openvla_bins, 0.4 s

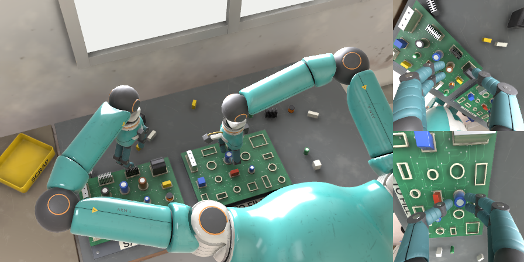R 97 68 1437, -1 54 84, -32 -80 51, 21, tips 0 -19 144, 12 19 145, -12 20 145. L -173 61 1351, 0 57 82, 50 -71 49, 50, tips 0 34 145, 12 -33 146, -12 -33 146. Base. Camera 1289, 1 -56 -83

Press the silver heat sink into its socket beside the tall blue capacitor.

151 91 123 126 135 137 58 128 126 129 128 130 129 128 130 129 94 133 135 127 161 175 102 128 128 128 128 128 128 128 128 128 128 128 128
